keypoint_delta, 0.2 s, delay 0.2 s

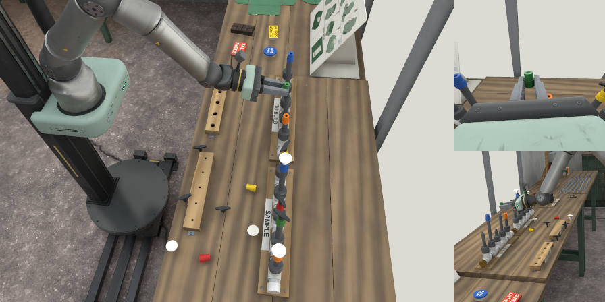R 129 732 739, 97 18 -14, -12 -11 -99, 20. Camera 959, -4 81 58, 100 5 0

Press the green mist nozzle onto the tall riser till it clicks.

R510537517503453480507462519
